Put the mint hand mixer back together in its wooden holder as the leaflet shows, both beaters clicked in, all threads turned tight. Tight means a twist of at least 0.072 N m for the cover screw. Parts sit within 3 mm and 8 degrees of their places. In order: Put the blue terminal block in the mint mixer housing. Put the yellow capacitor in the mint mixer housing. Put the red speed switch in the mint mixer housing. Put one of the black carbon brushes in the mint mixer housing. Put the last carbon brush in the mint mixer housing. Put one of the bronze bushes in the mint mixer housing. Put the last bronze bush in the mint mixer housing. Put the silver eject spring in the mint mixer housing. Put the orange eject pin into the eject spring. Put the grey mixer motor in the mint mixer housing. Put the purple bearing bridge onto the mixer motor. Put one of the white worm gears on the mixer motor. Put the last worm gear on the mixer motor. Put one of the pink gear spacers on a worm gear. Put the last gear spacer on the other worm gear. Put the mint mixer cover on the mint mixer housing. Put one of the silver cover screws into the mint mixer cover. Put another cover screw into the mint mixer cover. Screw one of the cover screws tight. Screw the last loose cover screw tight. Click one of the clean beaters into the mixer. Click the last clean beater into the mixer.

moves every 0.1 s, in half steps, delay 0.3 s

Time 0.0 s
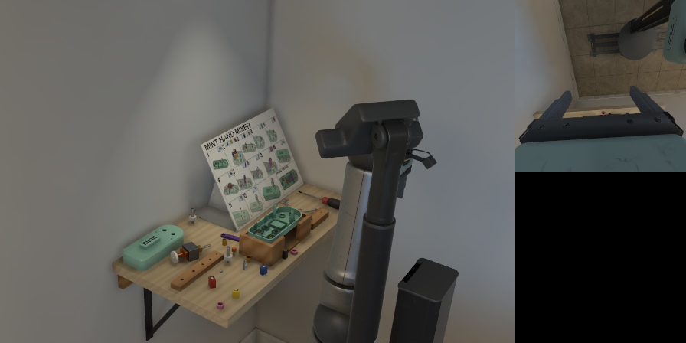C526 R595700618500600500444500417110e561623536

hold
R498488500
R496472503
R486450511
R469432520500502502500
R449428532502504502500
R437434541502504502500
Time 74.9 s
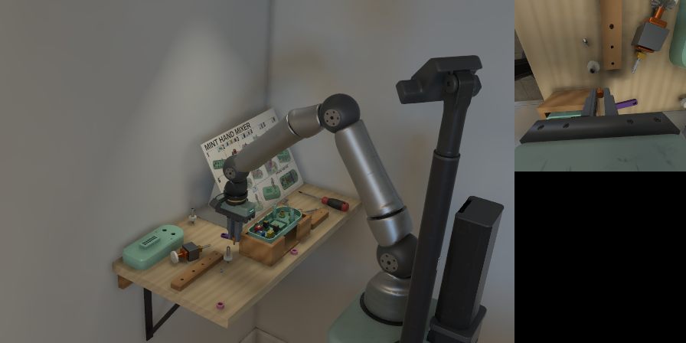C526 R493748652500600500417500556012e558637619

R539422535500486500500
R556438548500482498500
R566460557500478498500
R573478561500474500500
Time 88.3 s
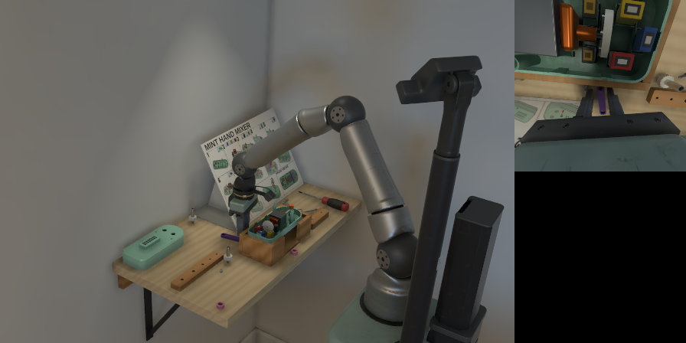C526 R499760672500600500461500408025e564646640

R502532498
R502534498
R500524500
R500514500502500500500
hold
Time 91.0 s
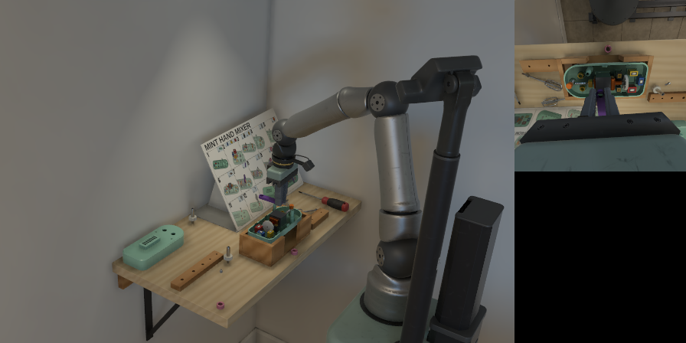C526 R531732673499600500446500416015e587628618

hold
hold
hold
R498512500500498502500
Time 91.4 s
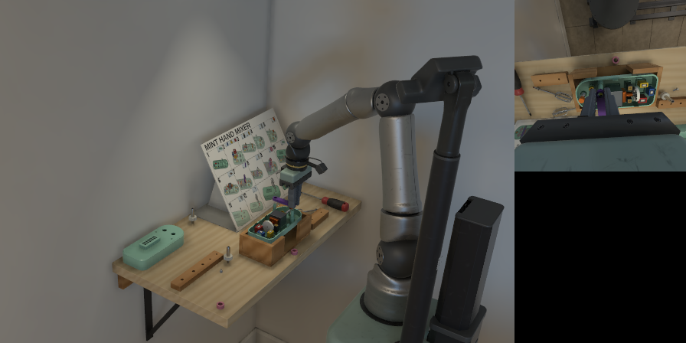C526 R537735674500600500444500417015e588627617

R498522498
R500524500
R500520500
R498520500
R500518500
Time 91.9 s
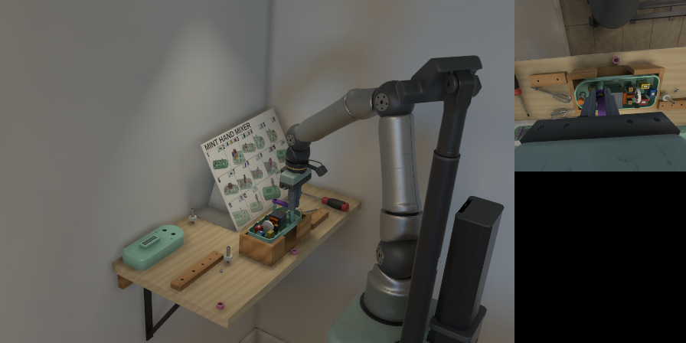C526 R537738674499600500445500417015e588628619

R500518500
R500518500
hold
R500504500
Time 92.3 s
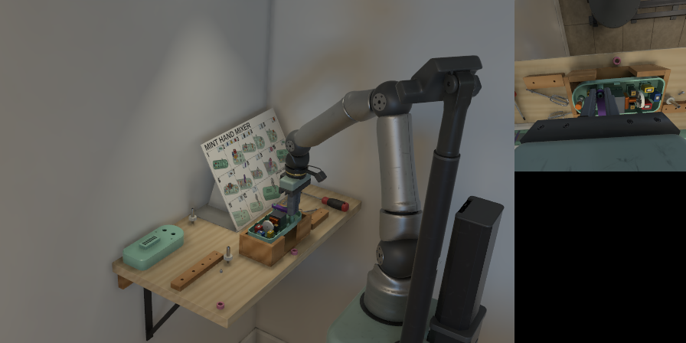C526 R537742674499600500445500416015e587629622

hold
hold
R500502500
R500502500502500500510
R500500500502500500508
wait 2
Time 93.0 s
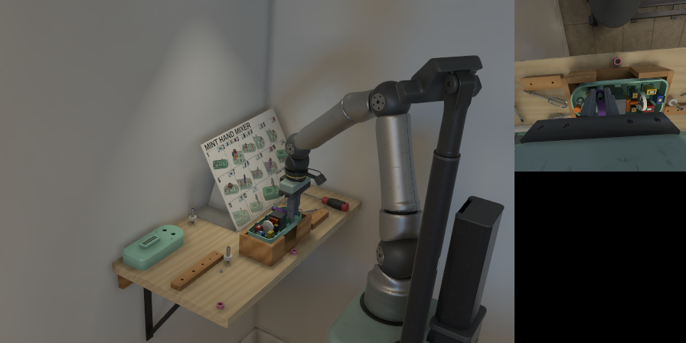C526 R536743674499600500445500417015e587629622

R500498500
R500484500
R500466500
R500448498
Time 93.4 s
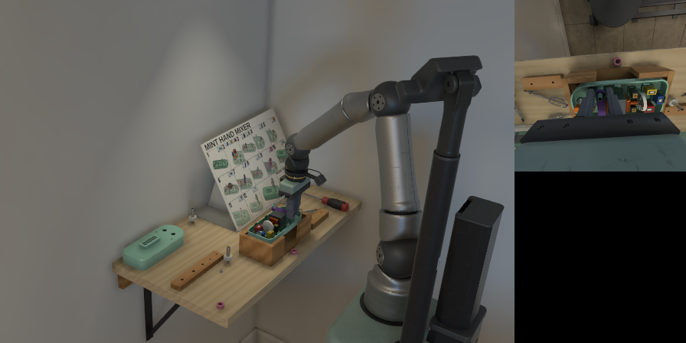C526 R536743674500600501445501417023e587629622

R493438495
R472434483
R449440467
R432464454
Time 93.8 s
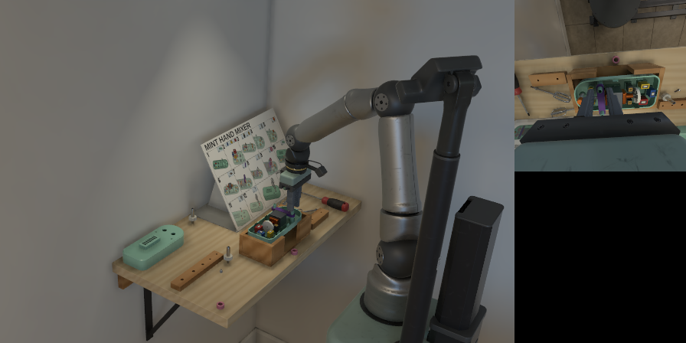C526 R536733673499600501445501417023e588627616

R423490448
R418510446498500500500
R421524448
R423534450
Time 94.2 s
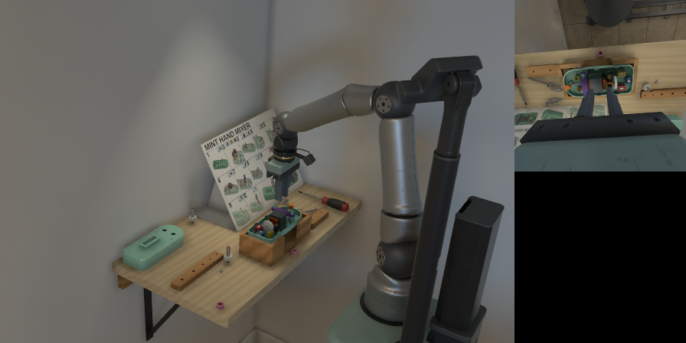C526 R522724664500600501445501417023e585626612

R425540449e458520535
R427546451500502500500
R431554456
R437560459
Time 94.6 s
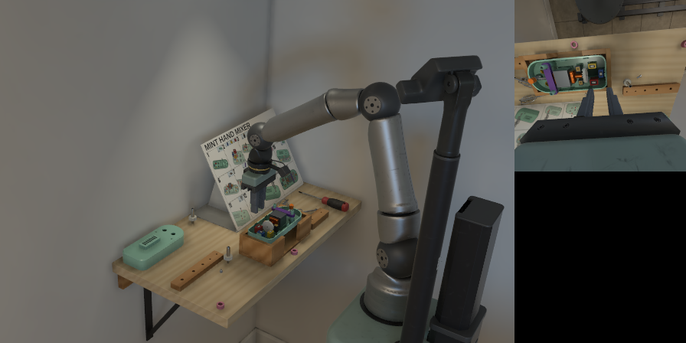C526 R505731653500600500445500417023e577630618

R449562465
R467552478
R484540489
R495520497
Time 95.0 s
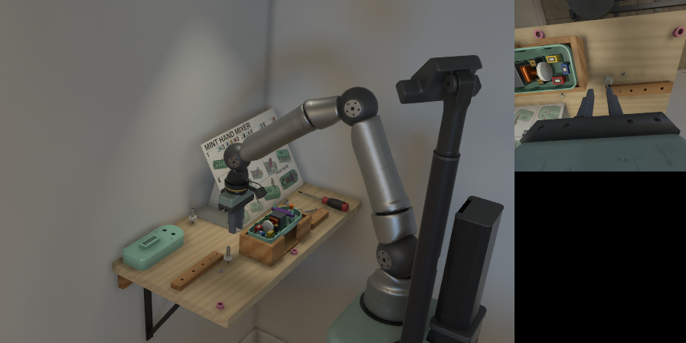C526 R491744644500600500444500417023e565636624

R500506500
R500500500
hold
hold
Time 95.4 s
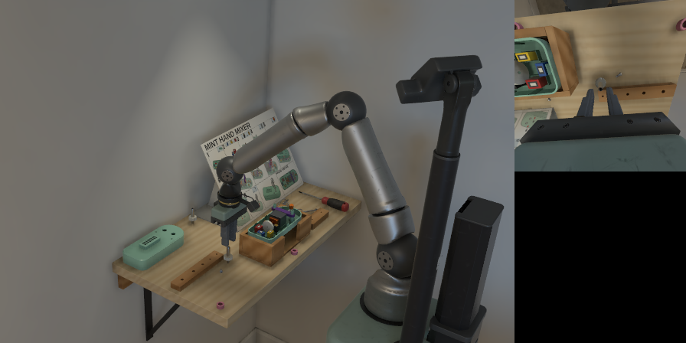C526 R489749642500600500444500417023e561638626

hold
R500510500
R502522498498500498500
R502528498
R500530500
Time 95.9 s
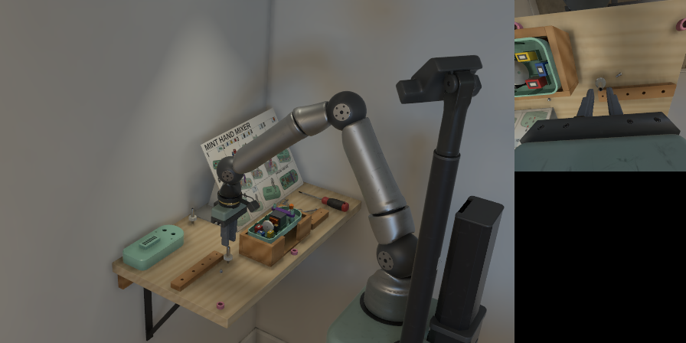C526 R489750642500600500444500417023e561639626

R498524500
R500516500
hold
R500502500
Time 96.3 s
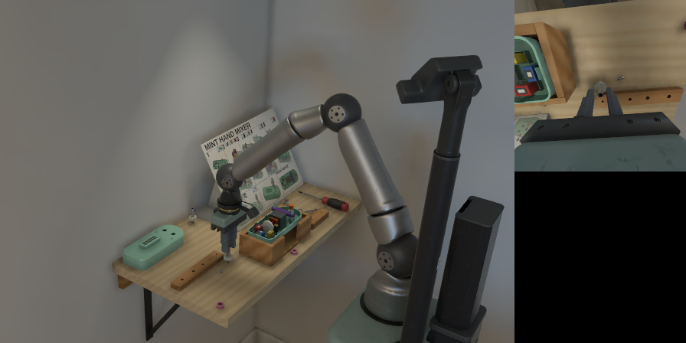C526 R489756642501600499444500417023e558641628

R500500500500500500477
R500500500
hold
hold
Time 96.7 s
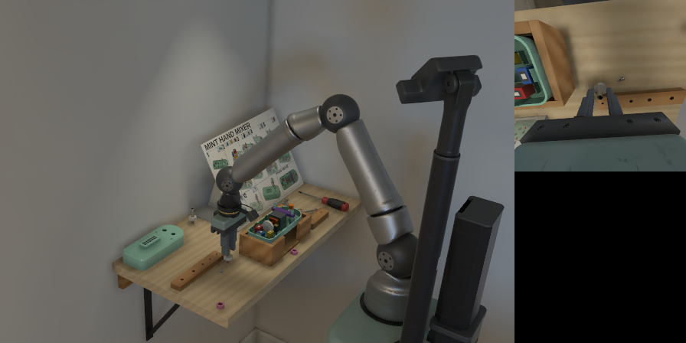C526 R489757642501600499444500417009e558641628

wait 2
R500480500
R503458504
R513434514500502500500
R523418526500504500500
R536412538500506500500
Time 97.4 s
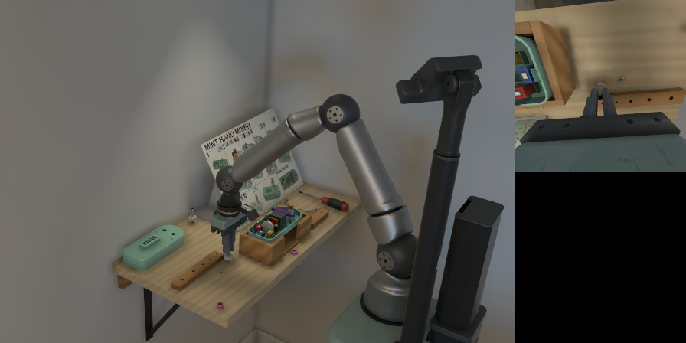C526 R489753642500600499444500417009e560640627

R544418547500508500500e555472481
R549426556500510500500
R554432561500510500500
R559440564500512500500
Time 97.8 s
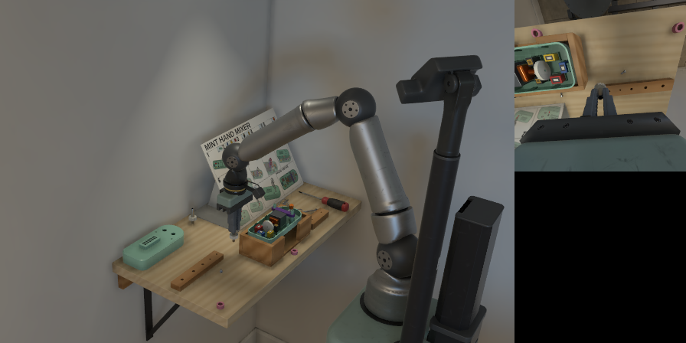C526 R495737649500600500441500419009e571633622

R564448567500512498500
R565458571500512498500
R567470575500512500500
R569494574502512500500
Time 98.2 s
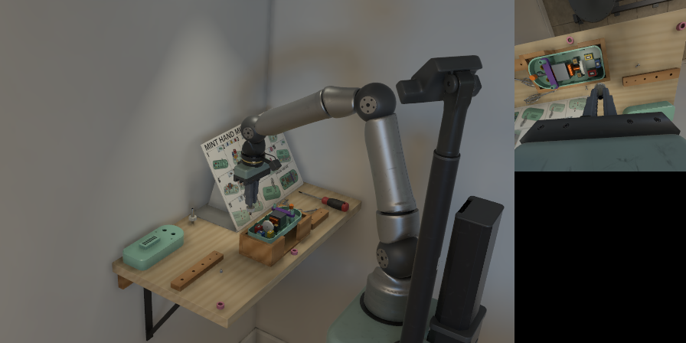C526 R508722662500600500435500424009e580629618

R566518571502512500500
R549552556500510500500
R534574540500508500500
R518568521e501516536
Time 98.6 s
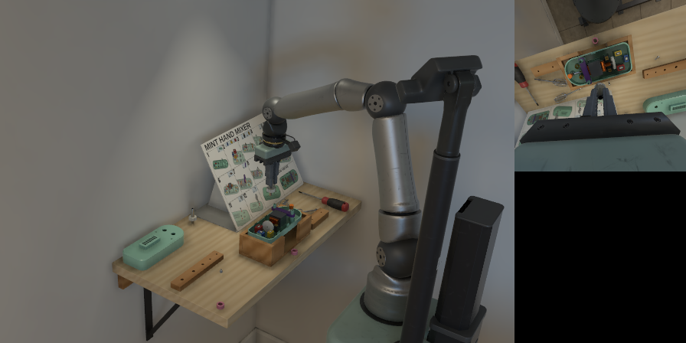C526 R523718678500600500428500431009e584629620

R507550507
R502526502
hold
R500500498
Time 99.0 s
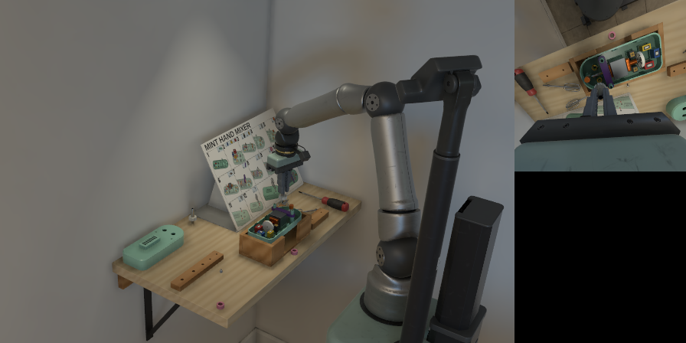C526 R529733686500600500425500434009e585632628

hold
hold
R500508500
R498518500
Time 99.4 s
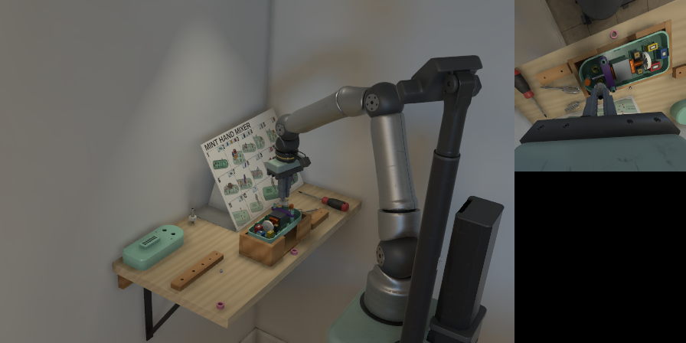C526 R529734686500600500425500434009e584632628

R498520500
R500516502
R500514502
R500516500
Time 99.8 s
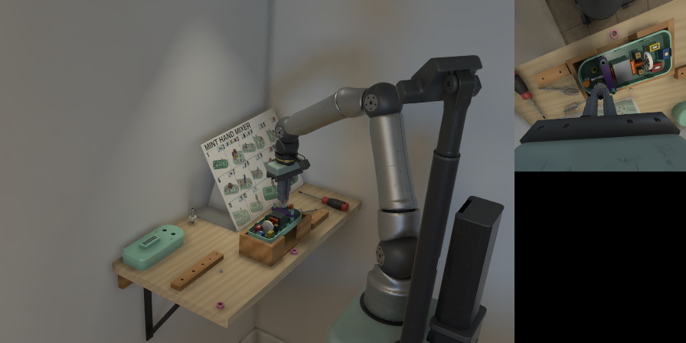C526 R529737686500600500425500434009e584633629

R500516498
R500514500
hold
hold
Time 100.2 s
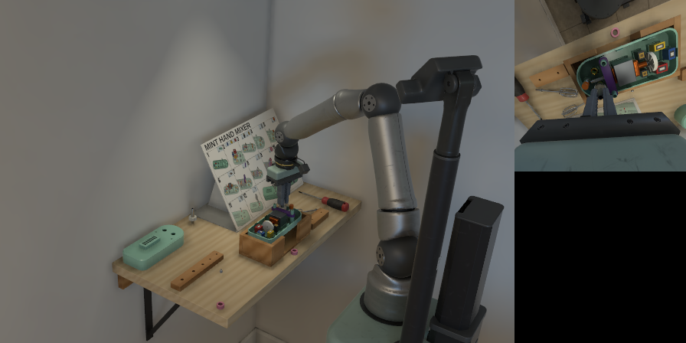C526 R529740686500600500425500434009e583634631

hold
R500500500500500500510
R500500500500500500509
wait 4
R500490500
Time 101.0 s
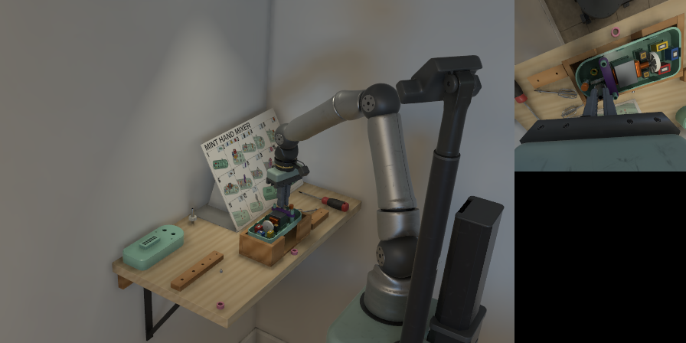C526 R529741686500600500425500434018e583634631

R500472500
R500454498
R499442496
R490442480506508501500
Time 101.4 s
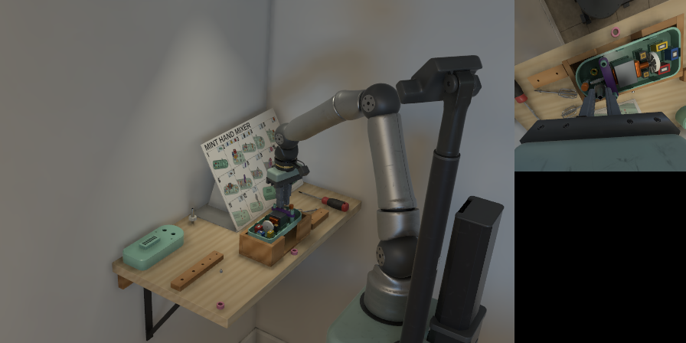C526 R529740686500600500425500434018e583633630

R471452453515520503500
R442470444520528506503
R415492461522532508500
R400510489520528508500
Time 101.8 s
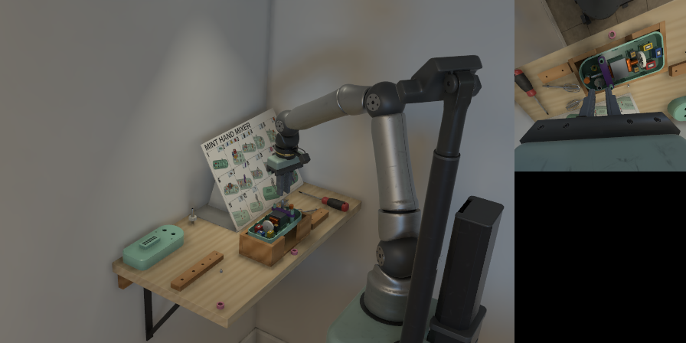C526 R527728683499600504422502438018e584629620

R394518508518524507500
R394520522516522507500
R394524530512518508500e433540543
R399524536512514508503e431546544
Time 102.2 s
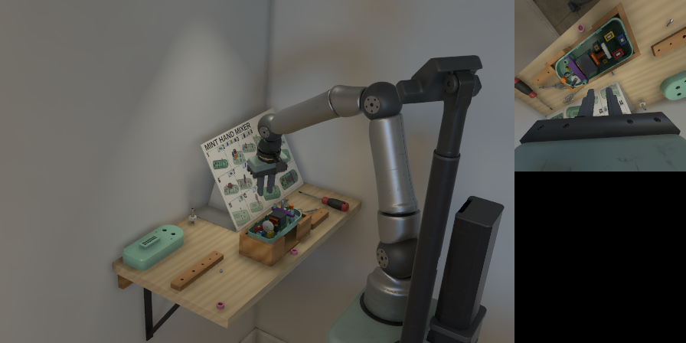C526 R509727676496598520410505456021e575630619

R402528541512514508500
R402530543510512508500
R405534547509512506500
R411540547509510506500
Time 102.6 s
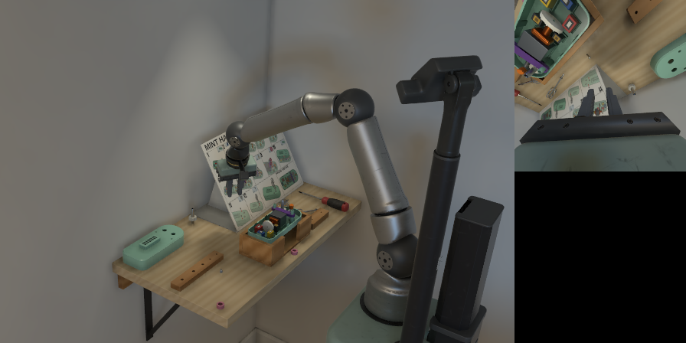C526 R486732683495595529405504469024e560640628

R417548544507508507500
R436550537505508505500
R462546524
R482532512502502502500
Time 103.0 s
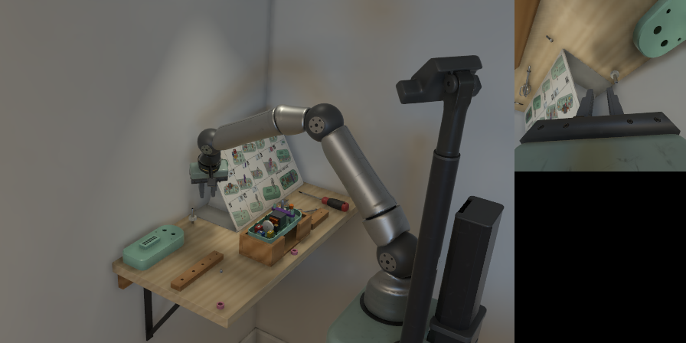C526 R465740692493593536403501478024e543655634

R495514505
R500504502
hold
hold
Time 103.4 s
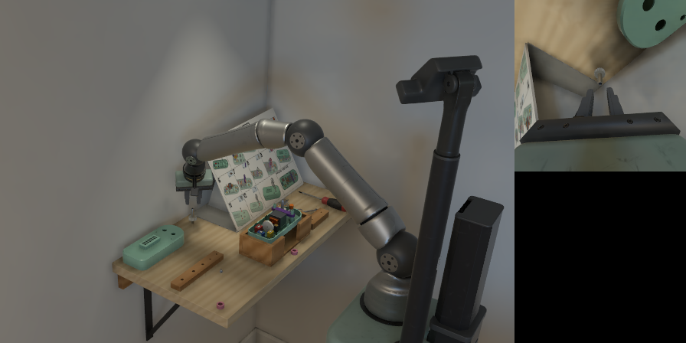C526 R457748697493592538402500481024e537663635

hold
R500510500
R500522500
R500530498
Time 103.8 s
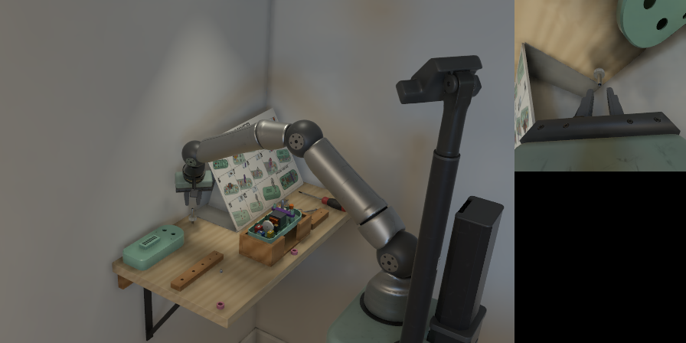C526 R458748697493592538402500481024e537662636

R500528498
R500522500
R500516500
R500508500e503504507
